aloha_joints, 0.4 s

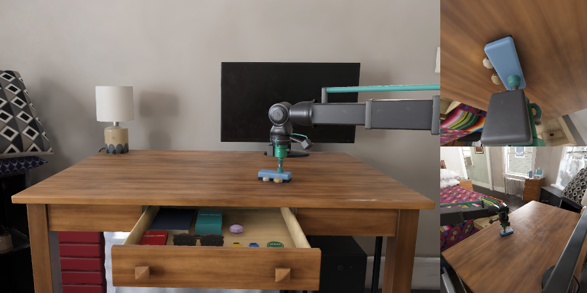R joints -70 88 132 127 -3 -87 -2, 310 692 123, 5 -1 -100, 95 -30 6, 0. Torso joints 507. Camera -784 695 395, 97 17 -17, 18 -98 1
[-1.226, 1.533, 0.132, 0.127, -0.056, -1.527, -0.040, 0.00, 0.507]

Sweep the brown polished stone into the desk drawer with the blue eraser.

[-1.284, 1.533, 0.131, 0.126, -0.055, -1.530, 0.018, 0.00, 0.507]
